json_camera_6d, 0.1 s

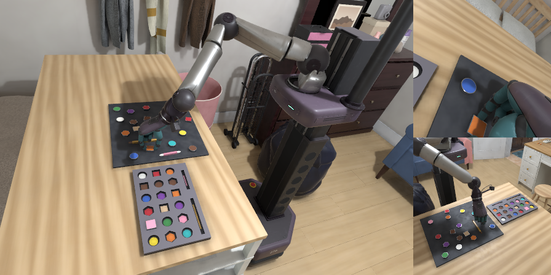R -217 36 952, -14 75 64, -98 -3 -17, 13, tips 15 26 124, 15 65 126, 6 43 71, -10 40 63, -21 39 57. Base. Camera 1591, 14 -75 -64
{"arm": {"position": [-0.217, 0.036, 0.952], "rotation": [0.109, 0.655, -0.747, -0.984, -0.033, -0.173], "gripper": 0.013, "thumb": [0.015, 0.026, 0.124], "index": [0.015, 0.065, 0.126], "middle": [0.006, 0.043, 0.071], "ring": [-0.010, 0.040, 0.063], "little": [-0.021, 0.039, 0.057]}, "base": [0.000, 0.000, 0.000]}

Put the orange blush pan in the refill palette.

{"arm": {"position": [-0.215, 0.028, 0.945], "rotation": [0.109, 0.655, -0.747, -0.984, -0.033, -0.173], "gripper": 0.000, "thumb": [0.015, 0.035, 0.123], "index": [0.016, 0.056, 0.124], "middle": [0.006, 0.043, 0.069], "ring": [-0.010, 0.040, 0.061], "little": [-0.020, 0.040, 0.055]}, "base": [0.000, 0.000, 0.000]}
